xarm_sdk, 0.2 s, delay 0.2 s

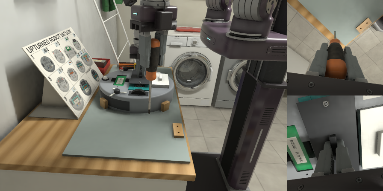R 421 69 111, 0 0 -100, -100 1 0, 11. L 381 432 286, 0 0 -100, -83 -56 0, 30. Base. Camera 386 914 436, 2 -89 -46, -100 -4 3
right.set_servo_cartesian([421.2, 69.2, 111.0, 179.8, -0.1, -90.5])
right.set_gripper_position(100)
left.set_servo_cartesian([380.8, 432.4, 286.3, -179.8, -0.2, -55.9])
left.set_gripper_position(270)
base.move(0.0, 0.0, 0.0)

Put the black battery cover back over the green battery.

right.set_servo_cartesian([448.4, 71.4, 139.0, 179.8, -0.1, -90.5])
right.set_gripper_position(4)
left.set_servo_cartesian([380.3, 432.3, 286.8, -179.8, -0.1, -55.9])
left.set_gripper_position(186)
